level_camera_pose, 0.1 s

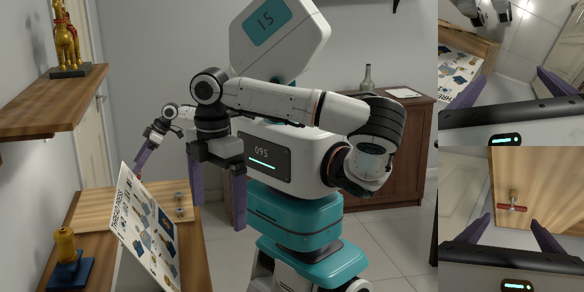R -364 692 1687, -59 81 -7, 11 -1 -99, 102. L -27 451 833, 0 100 0, 60 0 -80, 128. Base. Camera 810, -2 35 94, 100 6 0
R409673672441581493511499401102 L493613458500600500560500420128 B500500500

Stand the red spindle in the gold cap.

R409673672442581493511500401102
